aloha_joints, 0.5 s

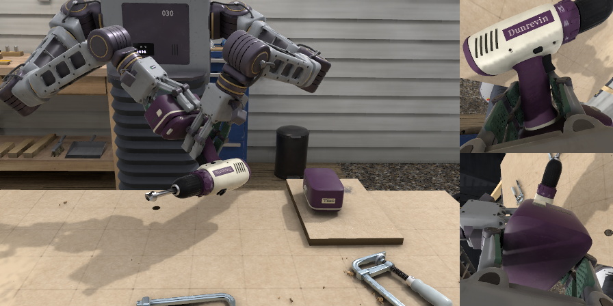R joints 54 20 -51 101 -117 68 -90, 598 114 1061, 28 69 -66, -35 -57 -74, 79. L joints 64 38 -54 83 90 -96 83, 629 165 1001, -12 -40 -91, 70 -68 20, 49. Torso joints 364. Camera 1510 198 1324, -93 3 -36, 3 100 2
[1.118, 0.666, -0.949, 1.440, 1.566, -1.675, 1.443, 0.43, 0.938, 0.353, -0.892, 1.768, -2.047, 1.193, -1.574, 0.71, 0.364]

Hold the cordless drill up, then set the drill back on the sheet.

[1.117, 0.675, -0.945, 1.478, 1.561, -1.662, 1.441, 0.36, 0.923, 0.367, -0.865, 1.811, -2.047, 1.220, -1.560, 0.62, 0.366]
